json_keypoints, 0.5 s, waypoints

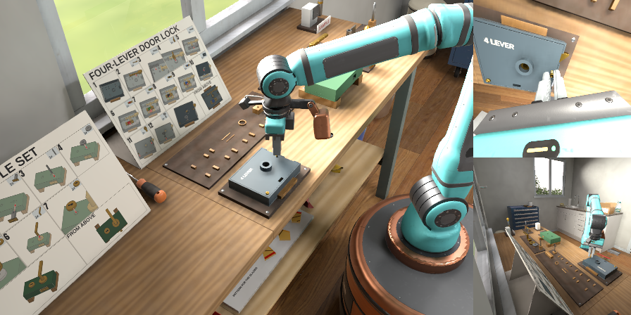R 374 400 921, -1 -1 -100, 61 -79 1, 8. Camera -285 1117 1737, 57 -50 -65, -69 -72 -5
{"arm": {"points": [375.3, 401.4, 1041.4, 365.6, 410.8, 921.3, 382.8, 388.6, 921.5]}}

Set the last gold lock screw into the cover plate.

{"arm": {"points": [377.1, 403.8, 1026.2, 368.1, 407.6, 906.2, 380.3, 391.8, 906.5]}}
